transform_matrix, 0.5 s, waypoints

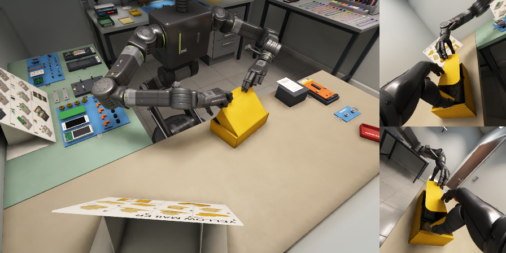R 471 -136 952, 8 47 -88, 14 87 47, 76, tips 15 2 125, 24 92 126, 7 93 125, -10 41 63, -22 40 57. L 456 54 951, 15 -44 -88, -29 84 -47, 75, tips 15 -2 125, 24 -92 126, 6 -93 125, -10 -41 64, -22 -40 58. Base. Camera 915 -633 1524, -55 42 -73, 61 79 -1
right matrix: -0.987 0.144 0.077 0.471 0.163 0.870 0.466 -0.136 0.000 0.472 -0.881 0.952; gripper: 0.076; thumb: 0.015 0.002 0.125; index: 0.024 0.092 0.126; middle: 0.007 0.093 0.125; ring: -0.010 0.041 0.063; little: -0.022 0.040 0.057
left matrix: -0.946 -0.287 0.148 0.456 -0.323 0.836 -0.443 0.054 0.004 -0.467 -0.884 0.951; gripper: 0.075; thumb: 0.015 -0.002 0.125; index: 0.024 -0.092 0.126; middle: 0.006 -0.093 0.125; ring: -0.010 -0.041 0.064; little: -0.022 -0.040 0.058
base: 0.000 0.000 0.000

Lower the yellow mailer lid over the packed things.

right matrix: -0.987 0.142 0.078 0.471 0.162 0.869 0.468 -0.136 -0.001 0.474 -0.880 0.953; thumb: 0.015 0.001 0.125; middle: 0.007 0.092 0.125; ring: -0.010 0.040 0.066; little: -0.022 0.040 0.059
left matrix: -0.886 -0.415 0.206 0.440 -0.463 0.790 -0.401 0.049 0.004 -0.451 -0.893 0.988; gripper: 0.076; thumb: 0.015 -0.001 0.125; middle: 0.007 -0.093 0.125; ring: -0.010 -0.040 0.066; little: -0.022 -0.039 0.060
